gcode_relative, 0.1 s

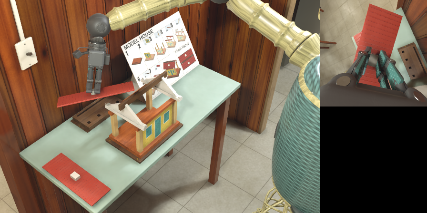R 877 50 320, -2 39 -92, 51 -79 -34, 23. Camera 168 1061 1302, 30 -68 -67, -92 -40 0

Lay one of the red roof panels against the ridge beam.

G91 G1 X-6.6 Y-15.6 Z-1.2 A1.3 B1.1 C3.8 S0.3
